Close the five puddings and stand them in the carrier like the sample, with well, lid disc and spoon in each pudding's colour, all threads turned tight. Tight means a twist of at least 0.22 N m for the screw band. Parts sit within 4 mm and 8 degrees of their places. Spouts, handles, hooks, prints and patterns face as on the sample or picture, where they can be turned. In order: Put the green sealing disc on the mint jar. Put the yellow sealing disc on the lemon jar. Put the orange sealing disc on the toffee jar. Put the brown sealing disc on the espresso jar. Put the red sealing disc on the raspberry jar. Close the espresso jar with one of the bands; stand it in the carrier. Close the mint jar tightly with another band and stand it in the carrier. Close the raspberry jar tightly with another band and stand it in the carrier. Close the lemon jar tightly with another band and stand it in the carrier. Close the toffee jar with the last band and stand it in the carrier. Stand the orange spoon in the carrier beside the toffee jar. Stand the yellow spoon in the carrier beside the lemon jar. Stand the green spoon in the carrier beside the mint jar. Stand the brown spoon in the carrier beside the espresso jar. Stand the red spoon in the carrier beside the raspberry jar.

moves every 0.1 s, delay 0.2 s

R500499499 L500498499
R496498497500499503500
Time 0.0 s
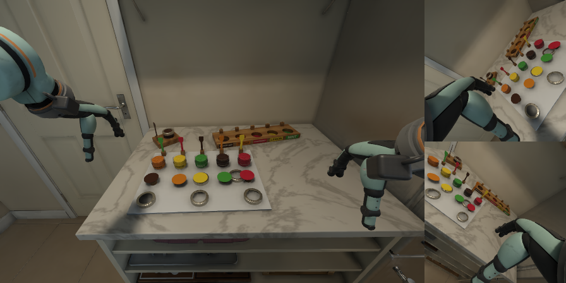C531 R552553297500600500516500599081t513490603i518589604m503590605e618524250 L439549332500600500484500401081t513510603i518411604m503411605e378538273 E509520

R488497494499498508500
R478496492496496516500
R468495490493495524500
R463491488491495530500
R461486485489495533500
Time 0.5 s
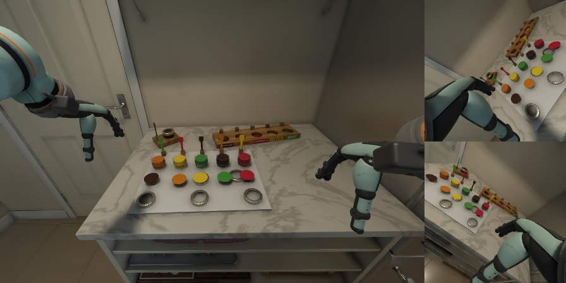C531 R544552294483598495511507599081t513490603i518589604m503590605e618527251 L439549332500600500484500401081t513510603i518411604m503411605e379538273 E509520

R463480483487495535500
R468475482485496535500
R473470482484497534500
R478466482482497533500e493538517
R484463482481497533500e490540517
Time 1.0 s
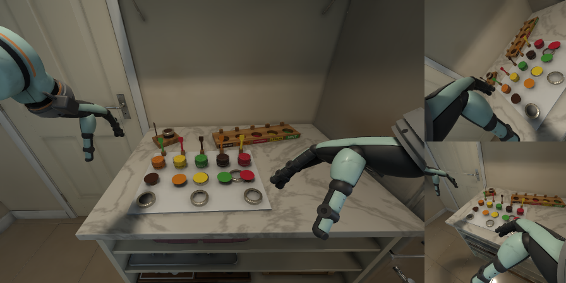C531 R523542286431567473492531595081t513490603i518589604m503590605e618541258 L439549332500600500484500401081t513510603i518411604m503411605e378538273 E509520

R490460483480496532500
R497458485478495531500
R502457486477494530500
R507457487477494529500
R513456488476492528500
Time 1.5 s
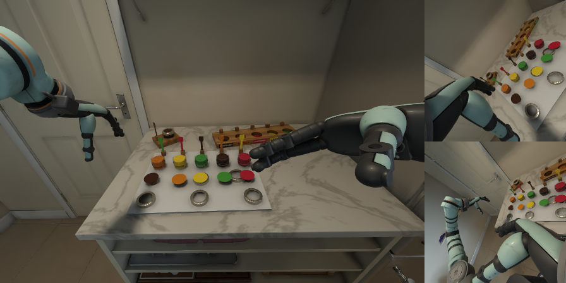C532 R516519277411504454462550578081t513490603i518589604m503590605e613559266 L439548332500600500484500401081t513510603i518411604m503411605e378537273 E509520

R519457491476491528500
R523458493475489527500
R528460495475487526500
R532463497476486525500
R537465499476485525500
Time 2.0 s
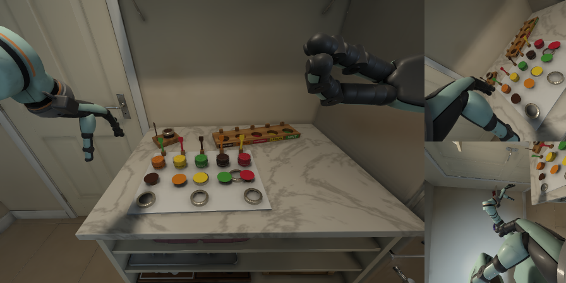C532 R526494272434441454425549545081t513490603i518589604m503590605e604574272 L439548332500600500484500401081t513510603i518411604m503411605e378537273 E509520

R540468500476483524500e477519507
R543471502477481523500 L501499498
R545474505478480523500
R547478507479479523500
R549482508480478523500
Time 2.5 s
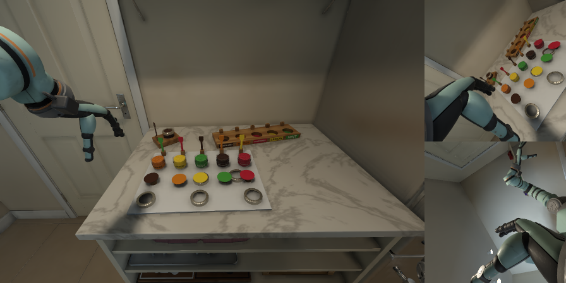C532 R549476273480405476402520501081t513490603i518589604m503590605e594583276 L439549331500600500484500401081t513510603i518411604m503411605e379537273 E509520

R550486510481477523500
R550489513482476523500
R550493515482475523500
R549497517483475523500
R548501519484475523500
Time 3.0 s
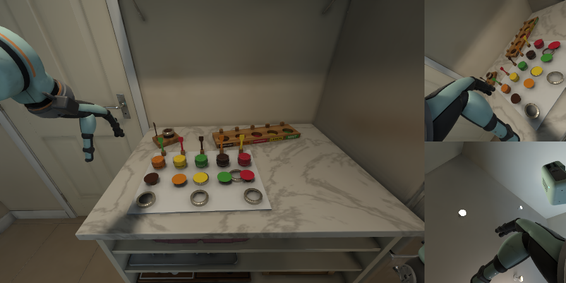C532 R577468281524404513412473461081t513490603i518589604m503590605e589588276 L439549331500600500484500401081t513510603i518411604m503411605e378537273 E509520

R546505523483476523500
R544509526482477524500
R541513529482478524500
R537519532480479523500
R532524534478480523500
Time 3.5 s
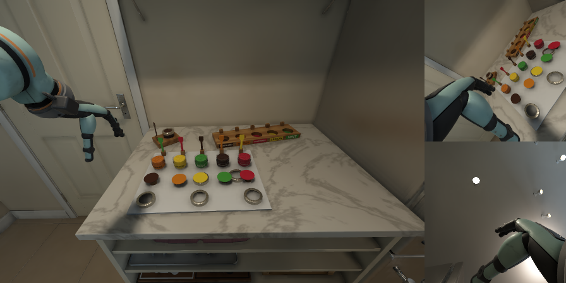C532 R603472295544431557457428446081t513490603i518589604m503590605e594590271 L439549331500600500484500401081t513510603i518411604m503411605e378537273 E509520

R527529534477481522500
R521533534476483521500
R515538532474484519500
R510542529472485518500
R505545525471486516500
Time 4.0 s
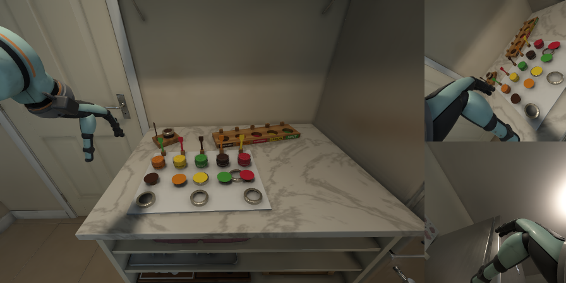C532 R617490315536480591507403476081t513490603i518589604m503590605e604592263 L439549331500600500484500401081t513510603i518411604m503411605e378537273 E509520

R501548520470487514500e517497483
R497550514469488512500e517496481
R495551507469489510500
R493551500468489507500
R492551493468490505500
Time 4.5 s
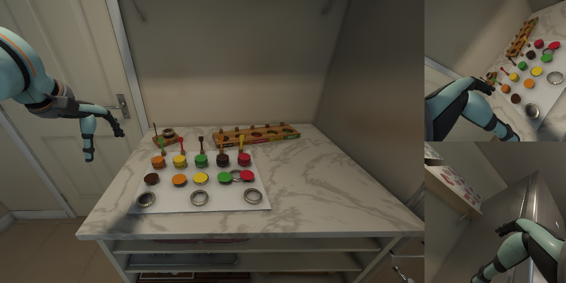C531 R618519327511539592533412533081t513490603i518589604m503590605e612591254 L439549332500600500484500401081t513510603i518411604m503411605e378538273 E509520

R493549486468491504500
R493547480467491502500
R495533482475493500500
R498513490489497500500
hold
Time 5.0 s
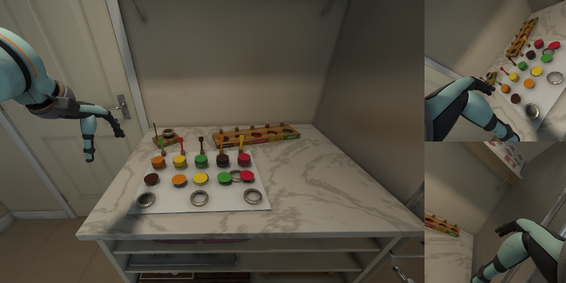C531 R614548321494583555529449581081t513490603i518589604m503590605e622586240 L439549332500600500484500401081t513510603i518411604m503411605e378538273 E509520

hold
hold
hold
hold
R499497498
hold
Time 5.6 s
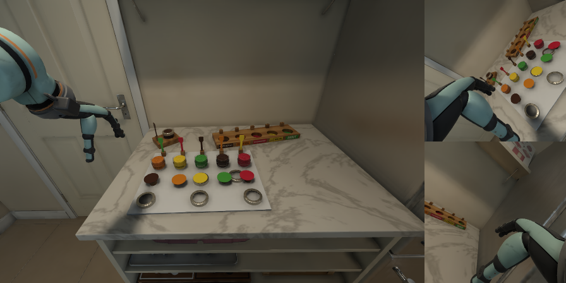C531 R613550319493586550528453584081t513490603i518589604m503590605e624583238 L439549332500600500484500401081t513510603i518411604m503411605e378538273 E509520

hold
R500498499
hold
R500500497498499500500
R498513485488496499500
R497529471476493497500e514481476
R499531463471490495500e515475472
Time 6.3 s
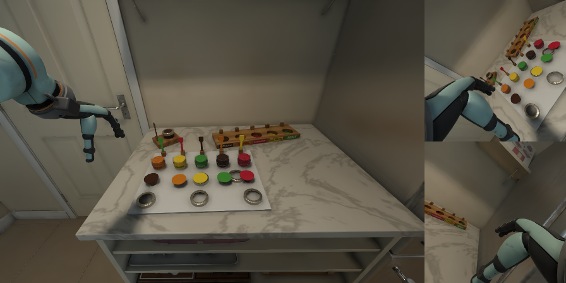C531 R613550319493587549527454585081t513490603i518589604m503590605e625583237 L439549332500600500484500401081t513510603i518411604m503411605e378538273 E509520

R502525461473489493500e513472472
R503516468479490493500e509477479
R503508478486492495500
R502503488493495497500
hold
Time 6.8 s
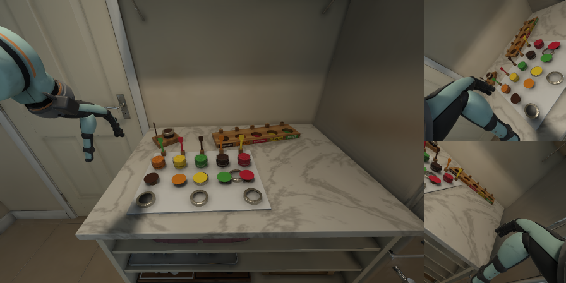C531 R613564300498600506509494599081t513490603i518589604m503590605e631571223 L439548332500600500484500401081t513510603i518411604m503411605e378538274 E509520

hold
R500498499
hold
B500500504
B500499511
B501498519
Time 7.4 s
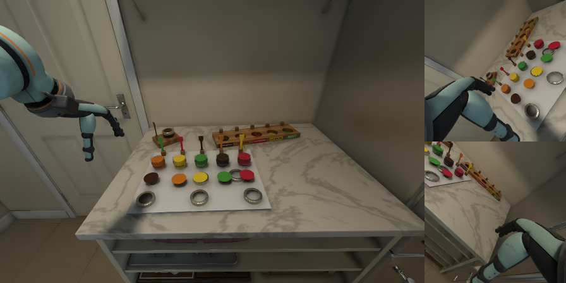C532 R614565297500600500505500600081t513490603i518589604m503590605e632569221 L439548332500600500484500401081t513510603i518411604m503411605e378537273 E509520

B502497528
B502496536
B502495543
B502495550
B502495557
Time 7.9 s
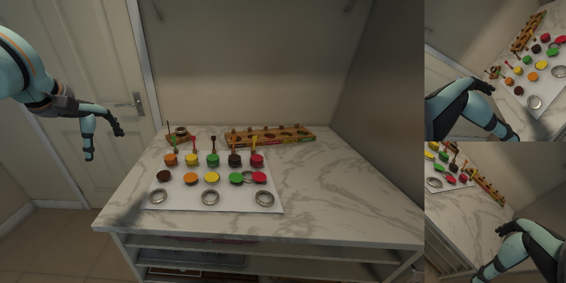C532 R614565297500600500505500600081t513490603i518589604m503590605e632569221 L439548332500600500484500401081t513510603i518411604m503411605e378537273 E509520

B503494563
B503493568
B503493572
B503492576
B504492578
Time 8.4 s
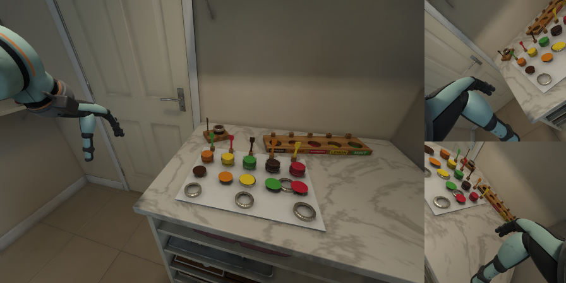C532 R614565297500600500505500600081t513490603i518589604m503590605e632569221 L439548332500600500484500401081t513510603i518411604m503411605e378537273 E509520

B504492580
B504492581
B504492581
B504492580
B504492579
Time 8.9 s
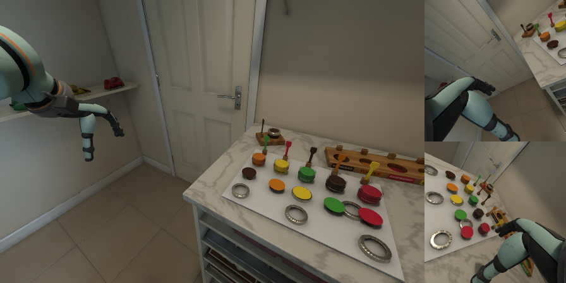C532 R614565297500600500505500600081t513490603i518589604m503590605e632569226 L439548332500600500484500401081t513510603i518411604m503411605e377537270 E509520

B503492576
B503493572
B503494568
B503494563
B503494557
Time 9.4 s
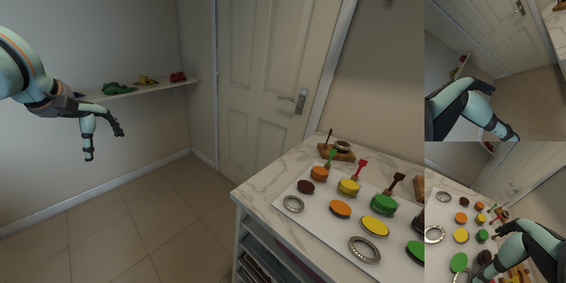C532 R614565297500600500505500600081t513490603i518589604m503590605e632569221 L439548331500600500484500401081t513510603i518411604m503411605e378537273 E509520

B502495551
B502496544
B502496536
B501497528
B500498520
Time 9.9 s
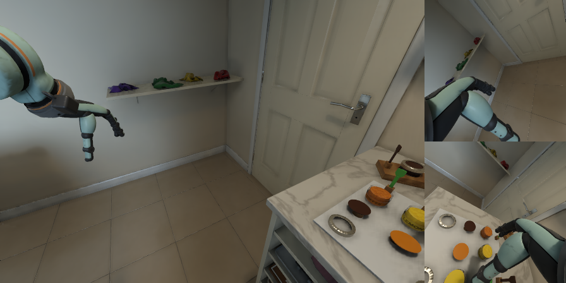C532 R614565297500600500505500600081t513490603i518589604m503590605e632569223 L439548331500600500484500401081t513510603i518411604m503411605e378537272 E509520

B500499512
B500497505
B498489500
B495476499
B491462500
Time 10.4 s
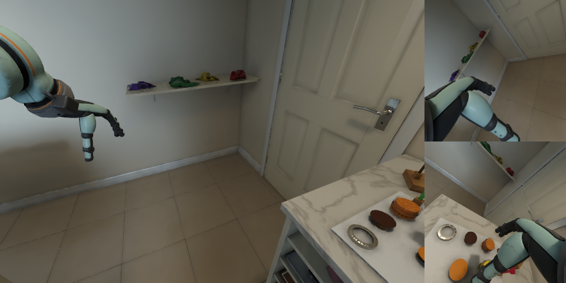C532 R614565297500600500505500600081t513490603i518589604m503590605e632569221 L439548331500600500484500401081t513510603i518411604m503411605e379537273 E509520

B489451500
B487446500
B487446500
B488450500
B491459500
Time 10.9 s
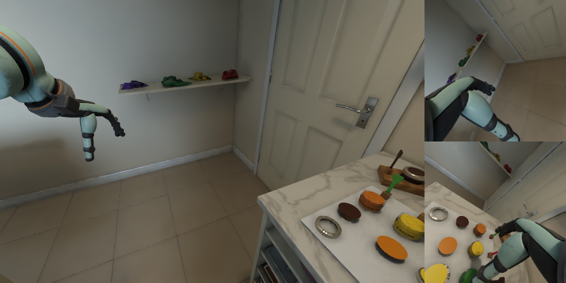C532 R614565297499600500505500600081t513490603i518589604m503590605e634569220 L440548331500600500484500401081t513510603i518411604m503411605e380537272 E509520

B494472500
B497487500
hold
hold
hold
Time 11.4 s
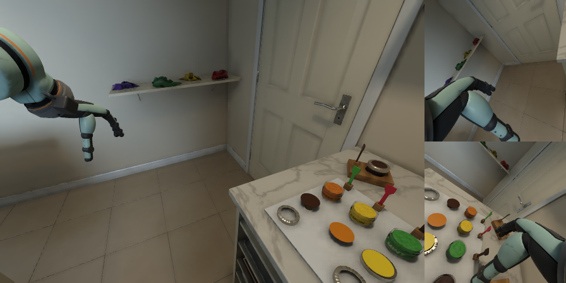C531 R613565298499600500505500600081t513490603i518589604m503590605e630568222 L438548332499600500484500401081t513510603i518411604m503411605e376538274 E509520

hold
hold
hold
hold
hold
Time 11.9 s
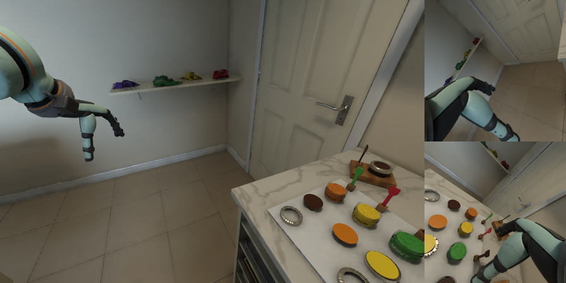C532 R614565297500600500505500600081t513490603i518589604m503590605e632569221 L439548331500600500484500401081t513510603i518411604m503411605e378537273 E509520

hold
hold
R500495498e502488493 L500495498e500496500
R500488497e503469482 L500488497e500487496
R499481497501500500500e502455478 L499481496501500500500e500479494
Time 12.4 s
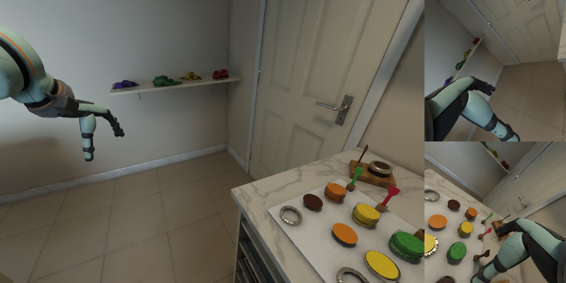C532 R614565297500600500505500600081t513490603i518589604m503590605e632569221 L439548332500600500484500401081t513510603i518411604m503411605e378537273 E509520

R499476496e500450479 L499476496e501474494
R499472497e499448483 L499472498e502475497
R500474499e498453487 L499474500e503477499
R500478500e497461490 L500479501e502479499
R500480500e497465492 L500480500e501479497
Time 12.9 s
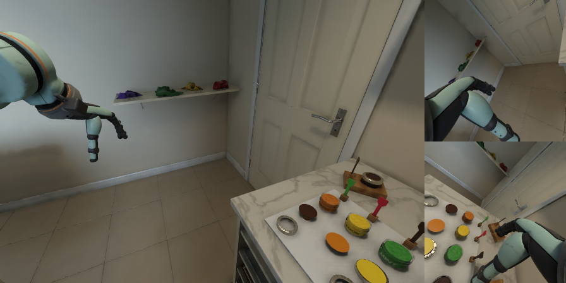C529 R615564302500600501505499600081t513490603i518589604m503590605e633555216 L440548336500600501484501401081t513510603i518411604m503411605e380536276 E509520

R499483499e498471494 L500483499e501481497
R499482499e498472495 L500482499e501482498
R500480499e498470496 L499480499e501481498
R500479499e498470496 L499479499e501479498
R500478499e498472497 L500479499e502477498
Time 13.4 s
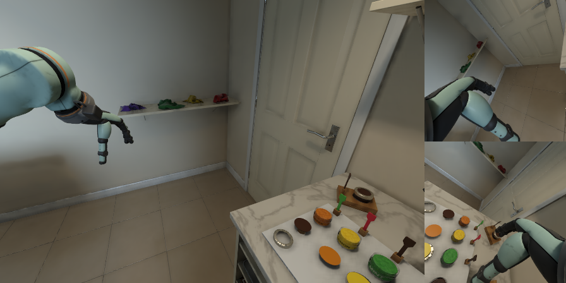C526 R616566308500600501505499600081t513490603i518589604m503590605e633548218 L441549343500600501483501401081t513510603i518411604m503411605e381537281 E509520

R500480499e499476499 L500481500e502479498
R500481499e499479500 L499481500e502480499
R500482500e500480501 L499481500500500500500e501480499
R499486500e500481501 L500486500e500480498
R499492499500500500500e500486500 L500493500e501485498
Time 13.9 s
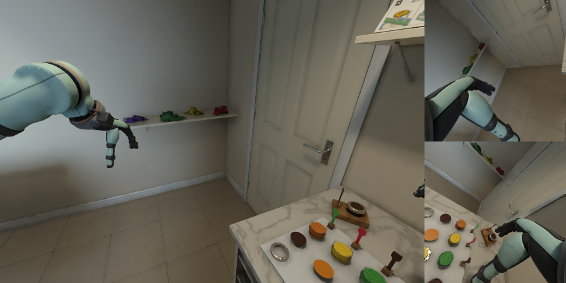C524 R617568314500600501505499600081t513490603i518589604m503590605e633545222 L442551349500600501483501401081t513510603i518411604m503410605e383538285 E509520

Re500494501 L499498499500500500500e501497500
Le501501501
R500497500500500500500
hold
hold
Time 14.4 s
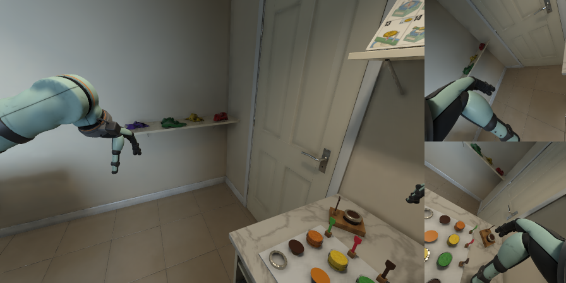C523 R618571317500600500505500600081t513490603i518589604m503590605e633546224 L443555352500600500483500401081t513510603i518411604m503411605e383539287 E509520

E492503
R499498498 E471511
L500498499 E439522
E405534
E379544
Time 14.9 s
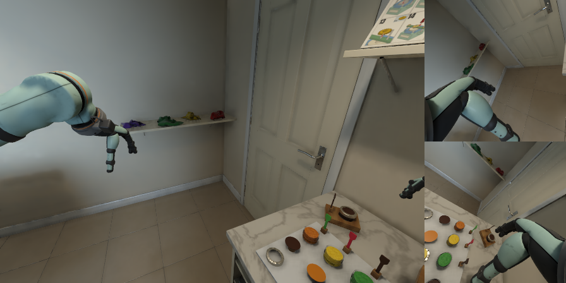C524 R614571321500600500501500600081t513490603i518589604m503590605e633546229 L438554349500600500487500401081t513510603i518411604m503411605e381538282 E507521

E365549
E365549
E379544
E406534
E442521
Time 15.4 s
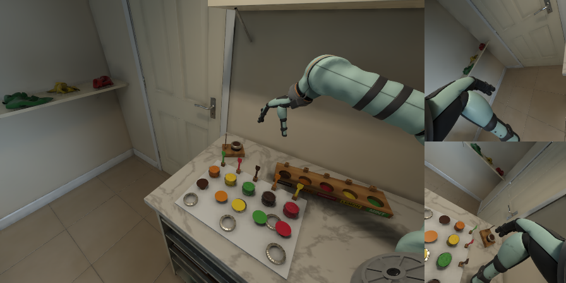C538 R528566374500600500438500578081t513490603i518589604m503590605e601540315 L375549284500600500553500415081t513510603i518411604m503411605e373532196 E467535

hold
hold
hold
hold
hold
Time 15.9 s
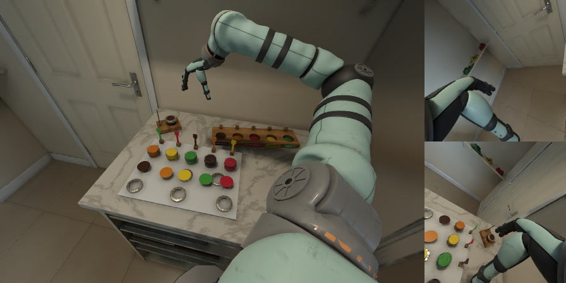C543 R489564378500600500419500559081t513490603i518589604m503590605e575539339 L364547251500600500573500432081t513510603i518411604m503411605e386531166 E452541

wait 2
Re498508503
Re496519506
Re493525508
Re493523507
hold
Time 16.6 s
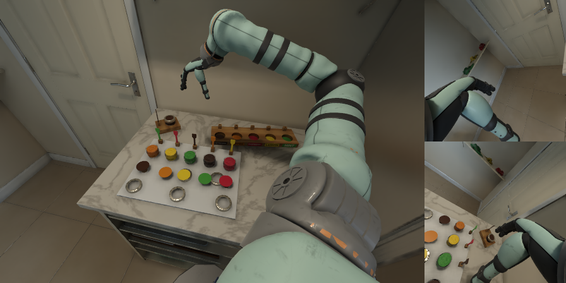C543 R489563378500600500419500559081t513490603i518589604m503590605e573545342 L364547250500600500573500432081t513510603i518411604m503411605e386531165 E452541

hold
hold
hold
hold
R500493492t500504501i500496501m500496500 L503503503503501498500t500496501i500504501m500504500
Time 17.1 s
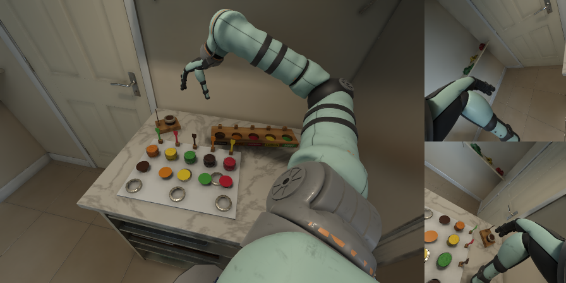C543 R489564378500600500419500559081t513490603i518589604m503590605e573548343 L364547250500600500573500432081t513510603i518411604m503411605e386531165 E452541

R500489483t500510501i500490501m500490500 L508510509506503495500m500505500
R503489466500501500500t500505501i500495501m500498500e510485492 L513518517510505490500t500496501i500505501m500505500
R507495451t500517502i500490502m500493500e519485486 L517526524513506486500t500494500i500506500m500505500
R512514451500501500500t500503500i500498500m500496500e519506488 L520530527515507484500m500505500
R516534459499502500500t500502499i500498499e519531491 L521532529516508483500t500495501i500502500m500502500
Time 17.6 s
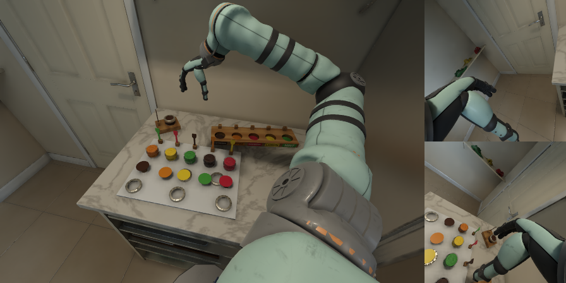C543 R489560367500600501420499560073t513497605i518582606m503584605e575544340 L369553257511599511570500428078t513506604i518416606m503416605e385534164 E452541

R516548473499503500500m500497500e516544492 L522533532516508482500t500482501i500510501m500507500e495518503
R512556484499503500500t500506500i500498500m500496500e512548491 L522534534516508481500t500499500i500501500m500501500e494539512
R509559490499504500500t500499500i500499500m500499500e509547488 L521533533515508481500t500503499i500499499e493553517
R506560492500505499500t500499500e507546486 L520535532514507480500i500495499
R505560493500505499500e505546483 L521534531514507480500
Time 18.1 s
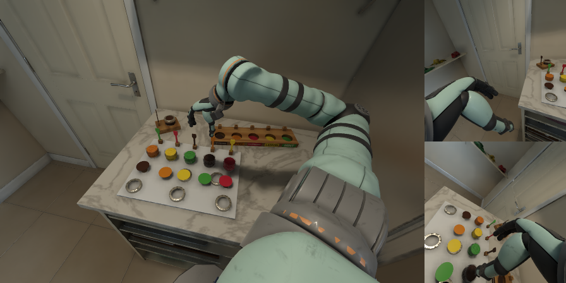C543 R495584351499600500423499563061t513504605i518577606m504577605e584560335 L381572275546583532558500418059t513495605i518424606m504422605e382549168 E452541

R504559495500505500500e503547479 L522534531513508480500
R503558496500505500500e500546477 L523535532512508479500
R502553498500504500500e498540476 L523534533512508479500
R501540499 L522535533511507479500
R501525499500502500500 L522534533510507479500
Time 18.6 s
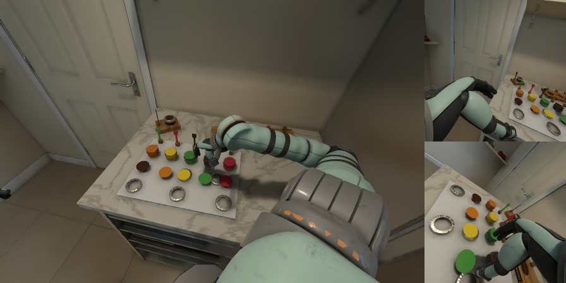C543 R498617349500600500429500571064t513502604i518577605m504578605e587585324 L394590293578549539545499410068t513501604i518420605m504420605e383577182 E452541

R501511499 L522534531509507479500
L520531529507507481500
L516522522505505486500
L511514514503502491500
L506506505502501496500
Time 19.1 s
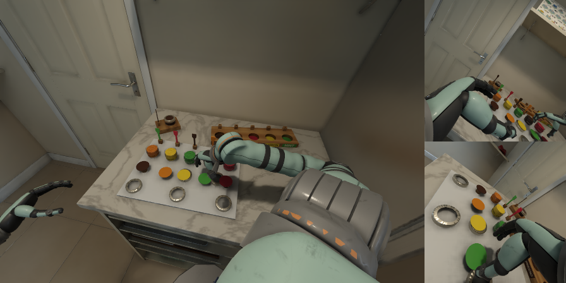C543 R498627349500600500431500572064t513501604i518577605m504578605e586594318 L406607310595509531531500405068t513501604i518420605m504420605e399601205 E452541

R500498498
hold
hold
hold
hold
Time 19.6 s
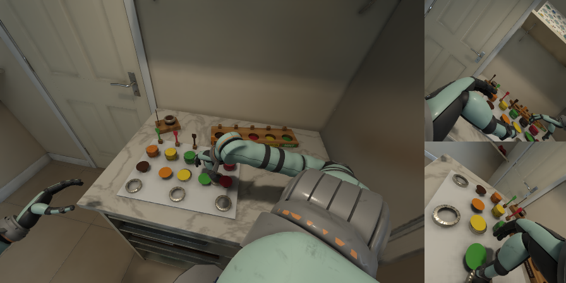C543 R498627349500600500431500572064t513501604i518577605m504578605e586594318 L408610313595503530530500404068t513501604i518420605m504420605e403604211 E452541

hold
L499497498
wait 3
Rt500499500i500501500m500499500
Rt500497500i499504500m500488498
Rt500493500i497508500m500472486
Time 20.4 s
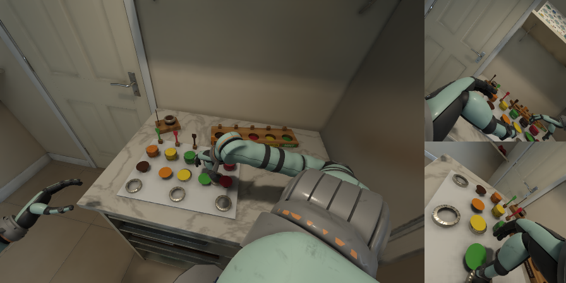C543 R498627349500600500431500572064t513501604i518577605m504578605e586594318 L408610313595504530530500405068t513501604i518420605m504420605e403604211 E452541

Rt500490499i496510499m501463467
Rt500491499i496507498m502473464
Rm501487475
hold
Rm500499494
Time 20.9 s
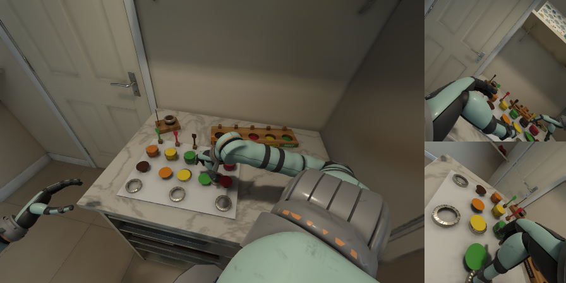C543 R498627349500600500431500572060t513490604i513587605m505539571e586594318 L408610313595504530530500405068t513501604i518420605m504420605e403604211 E452541

hold
hold
hold
hold
R500503499t500504501i500499500
R500508499t500509501i500495500
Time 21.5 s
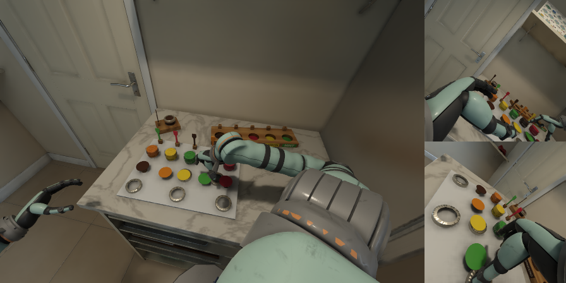C543 R498627349500600500431500572060t513489603i513586605m505537563e586594318 L408610313595504530530500405068t513501604i518420605m504420605e403604211 E452541

R501513499t500509501i500496500
R501516499501500500500i500499499
R500517499t500504500i500502499
R500516498i500503498
R500512499i500505499
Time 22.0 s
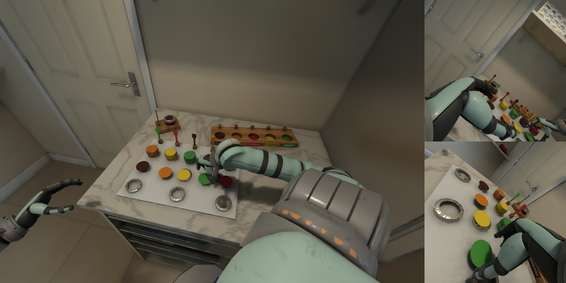C543 R498634349500600500431500572046t513499604i513578607m505537563e586597315 L408610313595504530530500405068t513501604i518420605m504420605e403604211 E452541

R500508499t500511501i500497501m500500499
Rt500501500i500505498m500499500
R501500498t500498500i500501499
hold
R500498499i500498500
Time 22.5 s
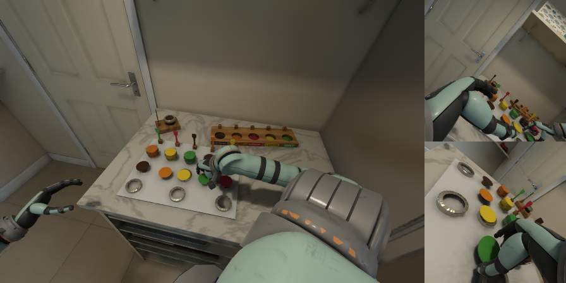C543 R498639349500600500431500572040t513505605i513579606m505536562e586600312 L408610313595504530530500405068t513501604i518420605m504420605e403604211 E452541

Rt500505500m500500498
Rt500504500i500497500m500501500
hold
Rt500503500i500498500
Ri500498500
Rt500503500i500497500
Rt500503500
hold
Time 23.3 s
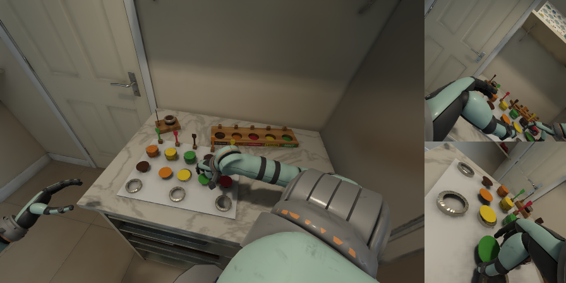C543 R498640349500600500431500572037t513507605i513576606m505537562e586600312 L408610313595504530530500405068t513501604i518420605m504420605e403604211 E452541

Rt500503500i500498500
hold
Rt500503500i499498500
Rt500503500i499497500
Rt500501500i500500499
